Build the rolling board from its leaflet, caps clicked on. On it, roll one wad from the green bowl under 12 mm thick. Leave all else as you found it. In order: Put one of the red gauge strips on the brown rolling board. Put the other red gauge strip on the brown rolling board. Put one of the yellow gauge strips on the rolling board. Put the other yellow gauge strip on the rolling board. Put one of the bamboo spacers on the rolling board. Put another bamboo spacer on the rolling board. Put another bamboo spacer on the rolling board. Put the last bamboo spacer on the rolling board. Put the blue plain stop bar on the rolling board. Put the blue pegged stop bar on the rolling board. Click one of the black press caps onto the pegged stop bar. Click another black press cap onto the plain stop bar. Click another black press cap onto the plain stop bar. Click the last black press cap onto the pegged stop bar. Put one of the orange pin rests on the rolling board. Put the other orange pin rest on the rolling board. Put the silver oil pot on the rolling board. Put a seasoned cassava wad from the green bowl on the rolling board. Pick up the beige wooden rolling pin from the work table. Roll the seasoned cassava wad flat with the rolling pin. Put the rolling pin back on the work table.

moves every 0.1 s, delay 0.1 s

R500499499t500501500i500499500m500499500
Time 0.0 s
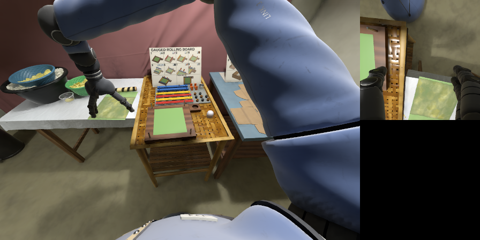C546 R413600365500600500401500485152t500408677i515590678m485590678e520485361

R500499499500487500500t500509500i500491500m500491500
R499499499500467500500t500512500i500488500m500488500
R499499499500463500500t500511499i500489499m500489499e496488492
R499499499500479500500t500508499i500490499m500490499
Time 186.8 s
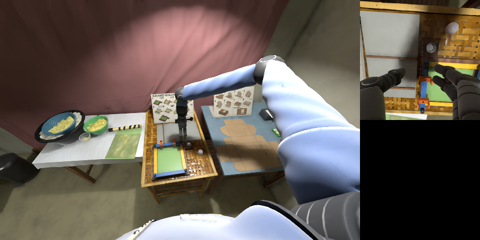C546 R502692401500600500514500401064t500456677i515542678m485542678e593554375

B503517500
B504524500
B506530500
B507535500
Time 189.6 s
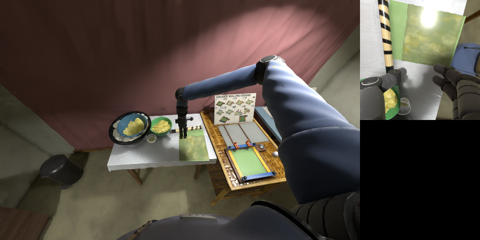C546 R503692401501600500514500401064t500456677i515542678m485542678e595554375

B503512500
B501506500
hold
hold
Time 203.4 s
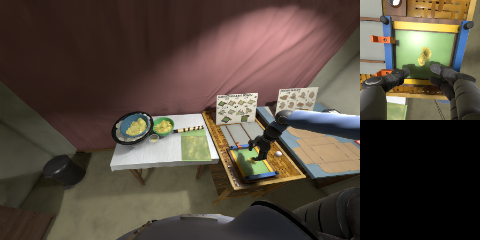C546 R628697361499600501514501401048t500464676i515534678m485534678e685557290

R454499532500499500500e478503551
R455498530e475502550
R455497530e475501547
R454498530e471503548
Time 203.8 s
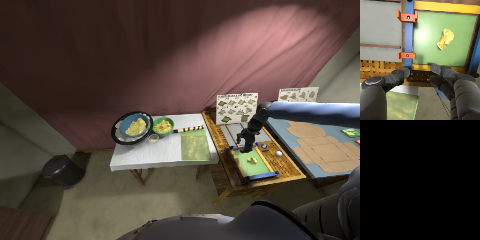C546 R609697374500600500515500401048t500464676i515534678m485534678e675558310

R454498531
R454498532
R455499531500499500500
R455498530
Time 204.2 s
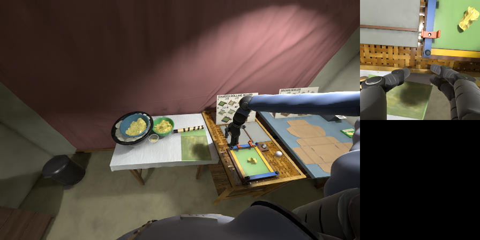C546 R590697388500600500515500401048t500464676i515534678m485534678e661559330

R454498530e464502539
R454498531
R455498531
R455498531501499500500
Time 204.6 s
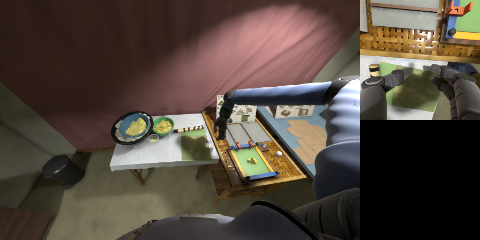C546 R571697402500600499516499401048t500464676i515534678m485534678e645560347

R455498531
R454498531
R455498530e455504529
R455498531
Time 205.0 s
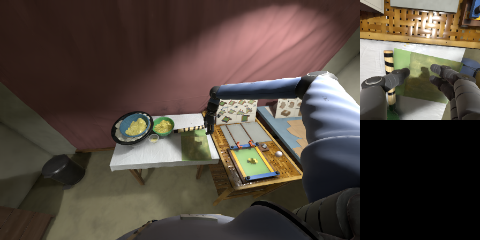C546 R552697416500600499517500401048t500464676i515534678m485534678e627562360

R455497532501499500500
R455499530
R456502529
R460508527
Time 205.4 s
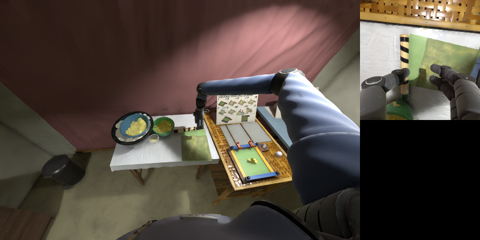C546 R533698430500600499518499402048t500464676i515534678m485534678e607565370

R470520520
R480530512
R491531505e480520503
R498525501
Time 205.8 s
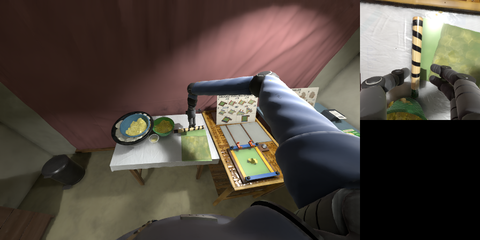C546 R522708438500600499518499402048t500464676i515534678m485534678e593572374

R501513499
hold
hold
hold
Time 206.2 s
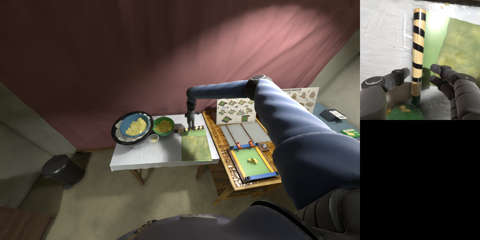C546 R522713438500600500518500402048t500464676i515534678m485534678e593574373

R499506501
R500514503
R501520504
R501521504
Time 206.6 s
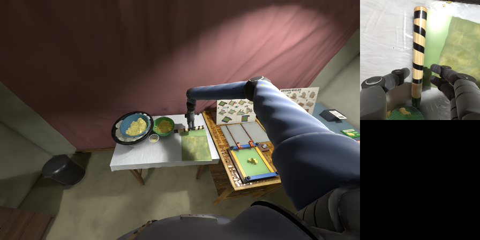C546 R522717440500600500518500402048t500464676i515534678m485534678e590577374

R500519502
R500516500
R500513500
R500511499
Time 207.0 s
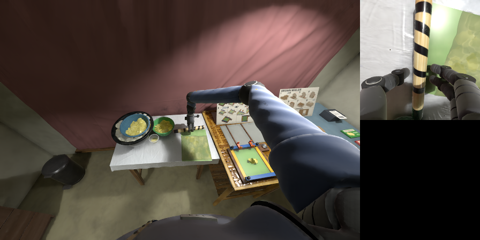C546 R522725441500600500518500402048t500464676i515534678m485534678e587582373

R499506498
hold
hold
Rt500504500i500496500m500496500
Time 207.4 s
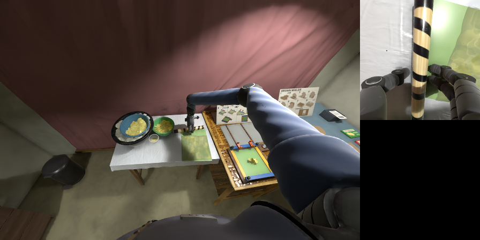C546 R522729441500600500518500402048t500464676i515534678m485534678e586584373

Rt500505500i500495500m500495500
Ri500495500m500495500
Rt500505500i500495500m500495500
Rt500505500i500495500m500495500
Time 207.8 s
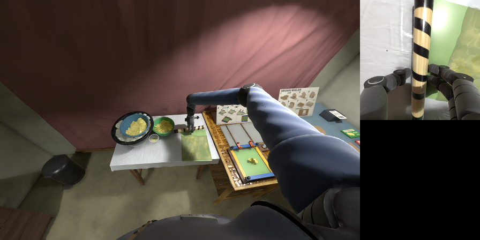C546 R522729441500600500518500402037t500470676i515529678m485529678e587584373

Ri500495500m500495500
Rt500501500i500499500m500499500
Rt500506498i500495498m500495498
Rt500513496i500491497m500491497
Rt500517494i500487496m500488496
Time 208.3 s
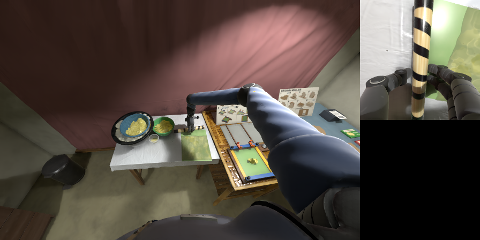C546 R522729441500600500518500402033t500472677i515526678m485527678e586584373

R499497499
R499492499t500516494i500487496m500487496
R500485498
R504481494
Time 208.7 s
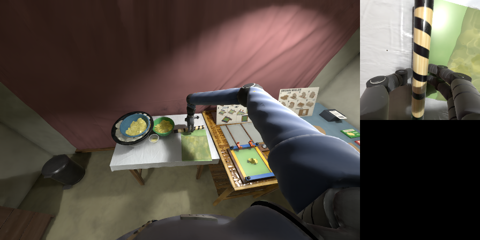C546 R522727441500600500518500402031t500473676i515526678m485526678e588582373

R510480488
R515479483
R517476481
R518467481e526479496
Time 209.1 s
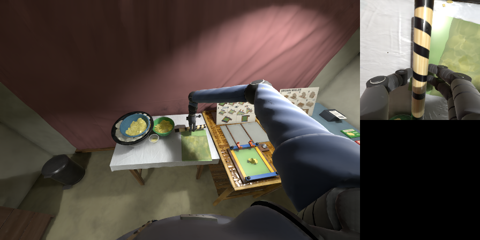C546 R527719436500600501518501402031t500473676i515526678m485526678e599576371

R518458480
R521455478
R527460474
R534472470
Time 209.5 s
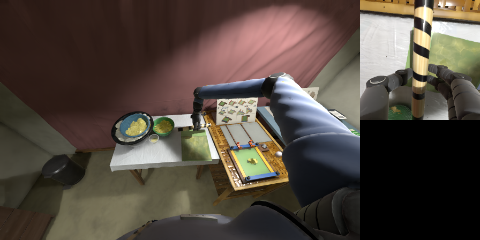C546 R536703427500600501518501402031t500473676i515526678m485526678e616565366

R539485467
R542494465
R543496466e540495475
R543498466e538495474
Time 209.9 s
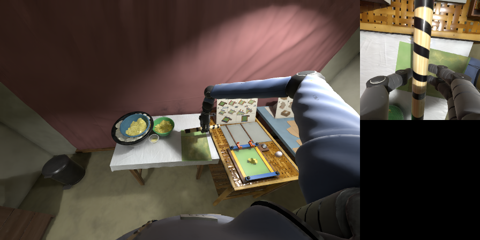C546 R553697413500600501518501402031t500473676i515526678m485526678e635562355

R542498466
R542498465499501500500
R543498465
R543498466
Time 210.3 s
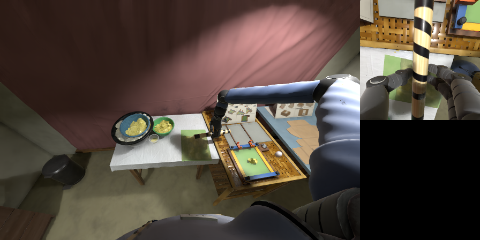C546 R571697398500600501517501401031t500473676i515526678m485526678e652560340

R543498465e535496463
R542498465e533496462
R542497466500501499500e533497459
R542497465e531499457
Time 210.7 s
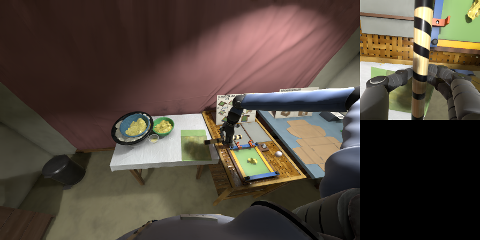C546 R590697384500600500517501401031t500473676i515526678m485526678e667558323

R542497465e531497454
R543498465e528496454
R543499465
R543498466499501500500
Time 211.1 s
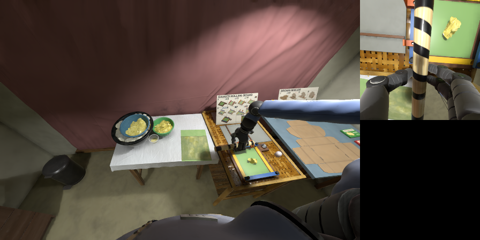C546 R606697371500600501516501401031t500473676i515526678m485526678e676557308

R543497465
R542497466
R542499466
R539505468
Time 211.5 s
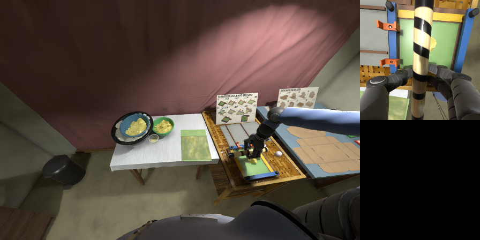C546 R627697355500600500515500401031t500473676i515526678m485526678e688556280

R533513472500501500500
R520519483
R508520493
R501512498500500499500
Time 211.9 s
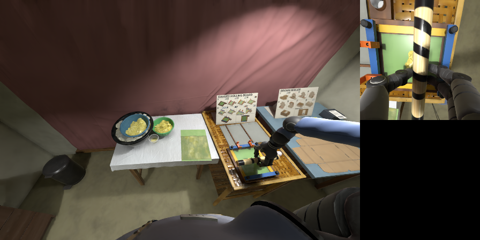C546 R638704346499600500514500401031t500473676i515526678m485526678e689557273

R499503499
hold
hold
hold
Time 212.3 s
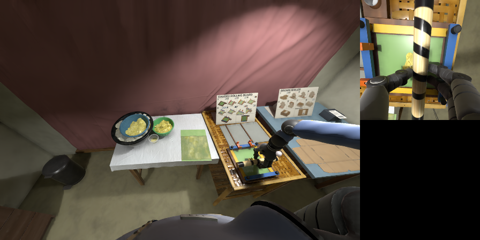C546 R639706345500600500514500401031t500473676i515526678m485526678e690557273

hold
hold
R499497500
R499497500
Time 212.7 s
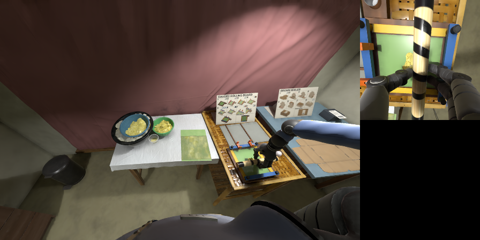C546 R639706346500600500514500401031t500473676i515526678m485526678e689557273

hold
hold
R499504499
R500510500
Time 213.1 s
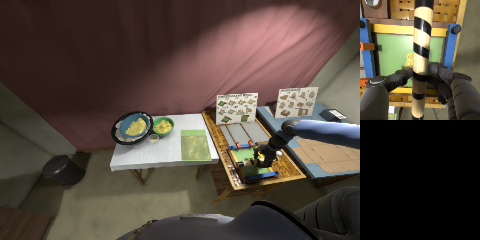C546 R639707346500600500514500401031t500473676i515526678m485526678e689557274

R500514501500500501500
R499514500501501501500
R499513498
R500512498
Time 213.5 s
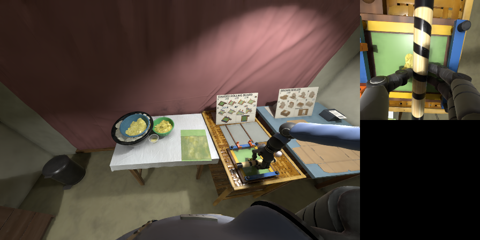C546 R639714346499600500514500401031t500473676i515526678m485526678e688558277

R500512499
R499512499t500515495
R499508499t500510497i500492498m500492498
Rt500500499i500500499m500500499
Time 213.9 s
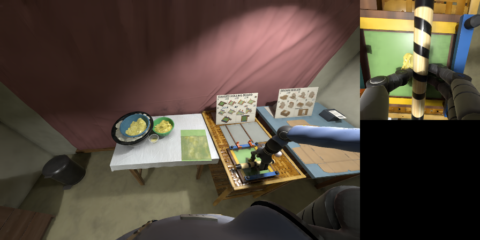C546 R639718346499600501514501401031t500474676i515527678m485527678e688560280

Rt500492501i500506500m500506500
Rt500491501i500506500m500506500
Rt500490502i500506500m500506500
Rt500491502i500503500m500502500
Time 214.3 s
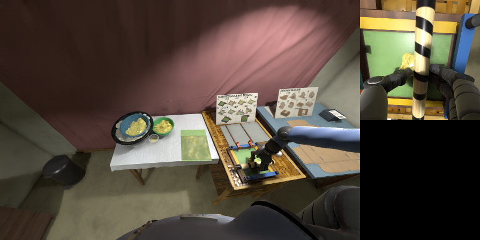C546 R639719346499600501514501401042t500468675i515533678m485533678e688560280

Rt500492502i500501500
R499498499
R499491499
R499484499i500499500
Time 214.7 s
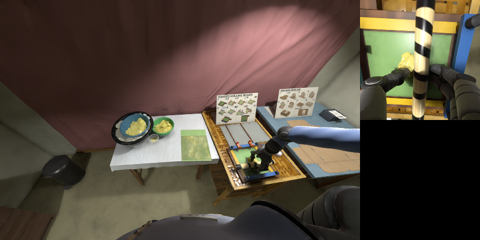C546 R639717346499600501514501401049t500463677i515534678m485534678e688559279

R499480499503500500500t500497501
R499480499507500501500t500501500
R499485498512500502500t500504499
R499491498516499502500
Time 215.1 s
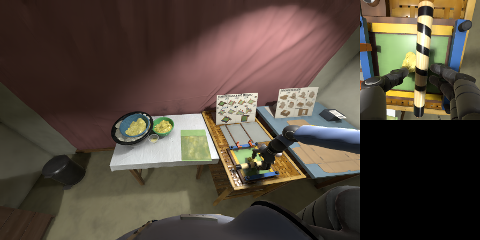C546 R639710347498599511513511401049t500462677i515533678m485534678e691557267

R499495498518499502500e506494457
R499496498518500503500e506494459
R499496499518500503500e504492467
R499497498518500503500
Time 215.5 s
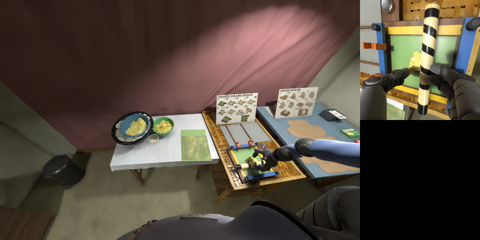C546 R638709348495594535513535407047t500465676i515533678m485534678e693554252

R500498498519500503500
R499498498520500503500t500504500i500496500m500496500e502493491
R500498498519500503500i500495500m500495500
R500499498518499503500t500505500e500499512
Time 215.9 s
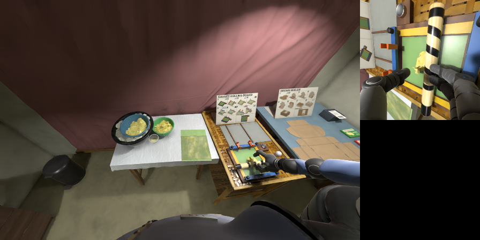C546 R638708348492581557511558419040t500467676i515530678m485530678e693551248

R500498499512500502500t500504500i500496500m500496500
Rt500504500i500496500m500496500
R498499499502500500500t500504500i500496500m500496500
Rt500504500i500496500m500496500
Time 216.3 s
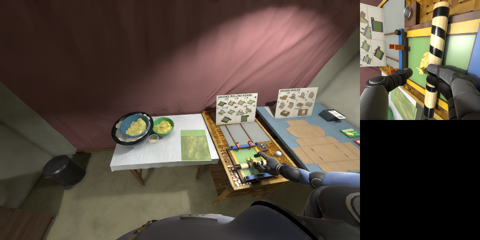C546 R638708348491575565510566426031t500472676i515525678m485526678e693552250

R499499498t500504500i500496500m500496500
Rt500504500i500496500m500496500
Rt500504500i500496500m500496500
Rt500504500i500496500m500496500
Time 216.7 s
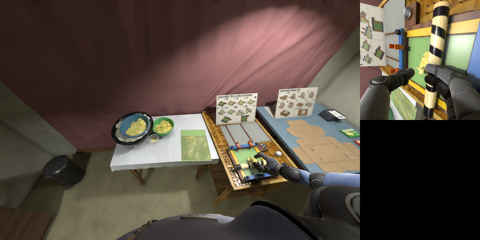C546 R638708348491575566510566426021t500477676i515521678m485521678e693552250

R500499499t500504500i500496500m500496500
Rt500504500i500496500m500496500
Rt500504500i500496500m500496500
Rt500504500i500496500m500496500
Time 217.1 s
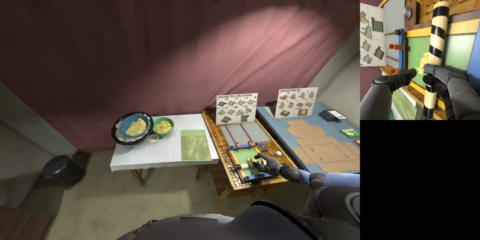C546 R638708348491575566510566426012t500482676i515516678m485516678e693552250

Rt500504500i500496500m500496500
Rt500504500i500496500m500496500
Rt500504500i500496500m500496500
Rt500504500i500496500m500496500
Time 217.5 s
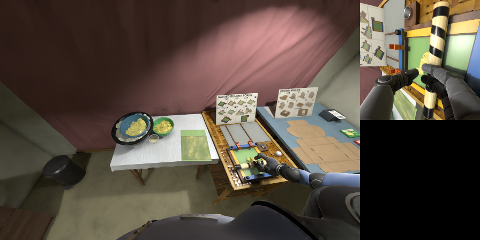C546 R638708348491575566510566426003t500487676i515511678m485512678e693552250

R499502499t500504500i500495500m500496500
R499507498t500502500i500499500m500499500
R499511499501500499500t500506497i500495498m500495498e499507519
R499510501502500499500t500515493i500489495m500488495e498508521
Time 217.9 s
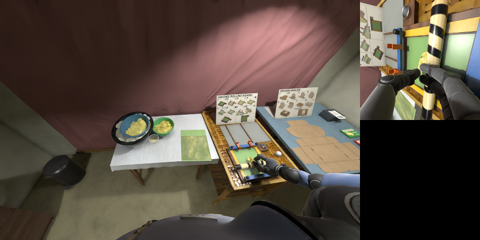C546 R638711348491574566511567426000t500491676i515506677m485507677e693553254

R498508503503500500500t500523488i500483492m500484493e499509519
R498505506504500501500t500518491i500490495m500491496
R498504508505500501500t500512494i500496498m500497499
R497503510506500501500t500506497i500502501m500502501
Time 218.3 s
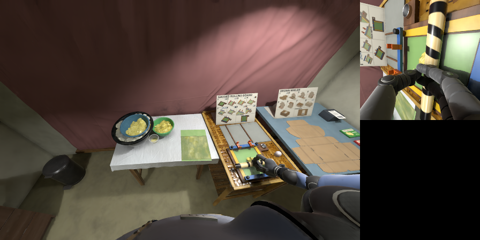C546 R638712351490571570510571430000t500492675i515501675m485501674e692555259

R497504510506500500500t500500499i500506503m500507503
R497504511507500500500t500499500i500507503m500507503
R497504512507500501500m500508503
R497505513507500501500
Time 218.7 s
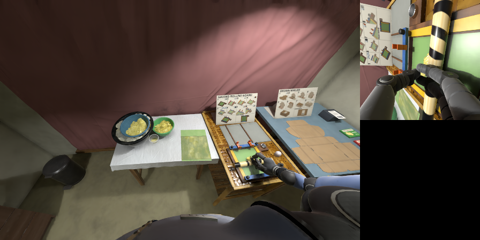C546 R638711354490565575510576435000t500489676i515501675m485500675e692558263

R497505513506500501500
R497506512506500501500
R497506513506500501500m500509503
R497506512506500501500e494520516
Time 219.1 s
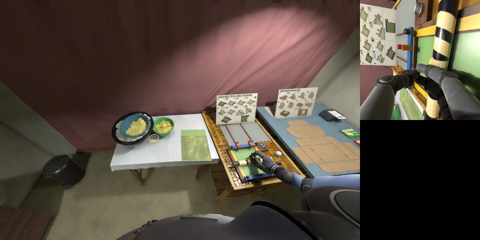C546 R637711359489561579509580440000t500489676i515500675m485500674e691561267

R497506512506500500500
R497506512506501500500i500509502
R497506512505501501500t500501499m500510503
R497506512505500501500
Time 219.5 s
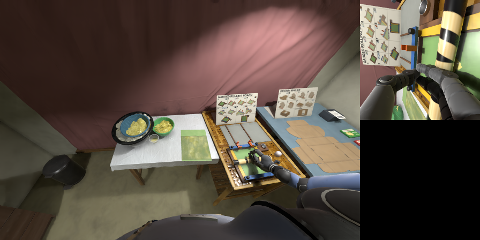C546 R637711363489557582508582444000t500489676i515500674m485500674e691564269

R497506512505500501500i500509503
R498506512505500500500
R498506511506500500500
R498506511506500501500
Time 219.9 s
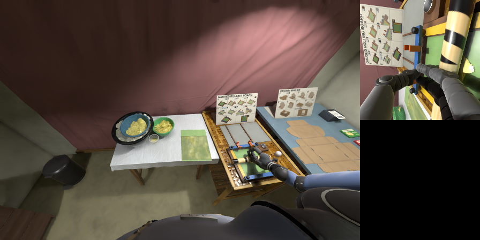C546 R636710368489554584508584447000t500489675i515501675m485500674e690566272

R498507511
R498507511m500510503
R498507511505500500500
R498507511
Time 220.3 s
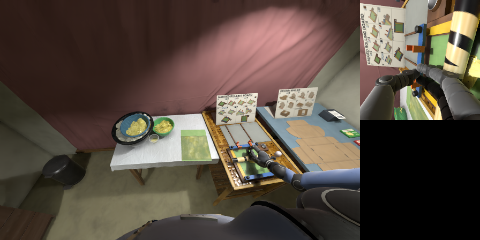C546 R635710372488552584507585448000t500489675i515501675m485501674e689568273

R498507511
R498507511
R498507511
R498508511
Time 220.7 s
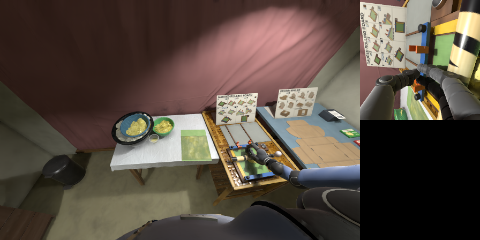C546 R635710376489553584507585447000t500489675i515502675m485502675e689568275

R499508506
R500508496
R501508487
R502508483i500506502
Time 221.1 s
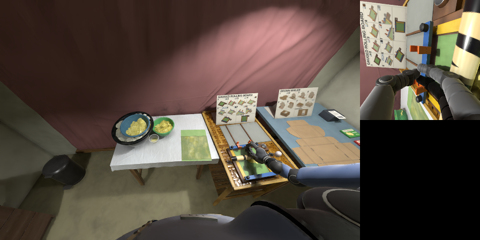C546 R635710376489553584507585447000t500489675i515502675m485502675e689568274

R502507483505500500500
R503507485504500500500
R503507485503500500500
R503507484502500500500
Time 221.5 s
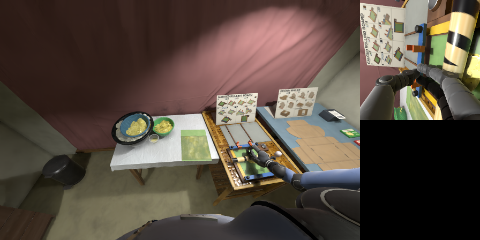C546 R636710369489553584507585447000t500489675i515501675m485501674e690567272

R503507484500500499500
R503507484499500499500
R503507484499499499500t500501500
R503506484498499499500
